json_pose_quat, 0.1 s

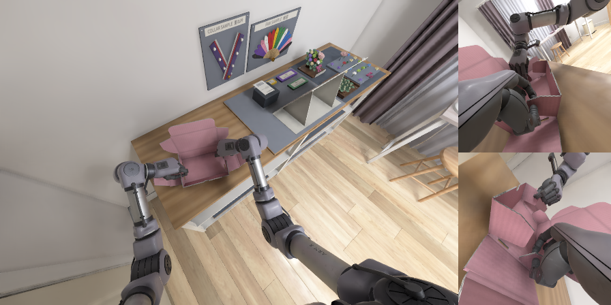R 589 -105 812, 43 11 -90, 13 98 18, 0, tips 14 40 108, 21 52 110, 5 45 63, -12 43 56, -28 40 51. L 528 103 828, 0 -29 -96, -14 95 -29, 0, tips 16 -39 107, 21 -53 109, 5 -44 67, -11 -40 60, -27 -38 54. Base. Camera 223 -21 1490, 46 -15 -87, -32 -95 0
{"right": {"position": [0.589, -0.105, 0.812], "rotation": [0.214, 0.082, 0.971, 0.073], "gripper": 0.000, "thumb": [0.014, 0.040, 0.108], "index": [0.021, 0.052, 0.110], "middle": [0.005, 0.045, 0.063], "ring": [-0.012, 0.043, 0.056], "little": [-0.028, 0.040, 0.051]}, "left": {"position": [0.528, 0.103, 0.828], "rotation": [0.010, 0.070, -0.987, 0.145], "gripper": 0.000, "thumb": [0.016, -0.039, 0.107], "index": [0.021, -0.053, 0.109], "middle": [0.005, -0.044, 0.067], "ring": [-0.011, -0.040, 0.060], "little": [-0.027, -0.038, 0.054]}, "base": [0.000, 0.000, 0.000]}

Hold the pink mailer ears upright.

{"right": {"position": [0.589, -0.106, 0.808], "rotation": [0.211, 0.081, 0.971, 0.073], "thumb": [0.022, 0.060, 0.096], "index": [0.020, 0.030, 0.090], "little": [-0.028, 0.041, 0.051]}, "left": {"position": [0.542, 0.102, 0.815], "rotation": [0.045, 0.097, -0.985, 0.134], "thumb": [0.019, -0.060, 0.094], "index": [0.020, -0.034, 0.094], "middle": [0.005, -0.044, 0.065], "ring": [-0.011, -0.041, 0.058], "little": [-0.027, -0.038, 0.053]}}
